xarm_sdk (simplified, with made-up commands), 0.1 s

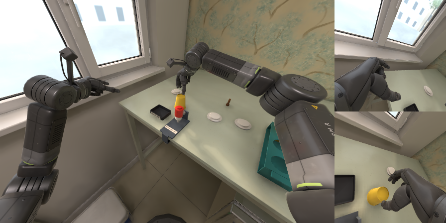R 635 -169 1127, 0 0 -100, 100 7 0, 62, tips 15 8 124, 24 85 125, 6 85 125, -10 40 66, -21 39 60. L 566 169 1199, 55 -66 -50, -77 -64 0, 56, tips 15 2 124, 15 -95 126, 6 -43 75, -10 -40 66, -21 -39 59. Base. Head -8 38. Camera 89 -12 1426, 77 -11 -63, -14 -99 0
right.set_servo_cartesian([635.3, -168.7, 1127.2, -179.9, 0.1, 94.3])
right.set_gripper_position(549)
right.move_thumb(14.9, 8.3, 124.1)
right.move_index(23.5, 85.3, 125.4)
right.move_middle(6.1, 85.3, 125.2)
right.move_ring(-9.9, 40.0, 66.1)
right.move_little(-21.5, 39.2, 59.7)
left.set_servo_cartesian([565.6, 169.1, 1198.8, 180.0, -59.9, -50.1])
left.set_gripper_position(498)
left.move_thumb(14.6, 1.9, 124.4)
left.move_index(15.1, -95.4, 125.6)
left.move_middle(6.2, -43.4, 74.7)
left.move_ring(-9.8, -40.0, 66.0)
left.move_little(-21.1, -39.2, 59.3)
base.move(0.0, 0.0, 0.0)
head.move(-8.0, 38.1)

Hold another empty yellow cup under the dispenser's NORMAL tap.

right.set_servo_cartesian([635.4, -169.1, 1121.5, -179.9, 0.1, 94.3])
right.set_gripper_position(546)
right.move_thumb(15.0, 8.1, 124.1)
right.move_index(23.5, 85.9, 125.4)
right.move_middle(6.2, 85.0, 125.2)
right.move_ring(-9.9, 40.0, 66.3)
right.move_little(-21.0, 39.2, 60.2)
left.set_servo_cartesian([565.8, 169.1, 1198.7, 180.2, -60.0, -50.3])
left.set_gripper_position(501)
left.move_thumb(14.7, 2.3, 124.4)
left.move_index(15.0, -96.2, 125.1)
left.move_middle(6.2, -43.3, 74.7)
left.move_ring(-10.0, -39.9, 65.8)
left.move_little(-21.6, -39.1, 59.3)
base.move(0.0, 0.1, 0.0)
head.move(-7.9, 38.1)
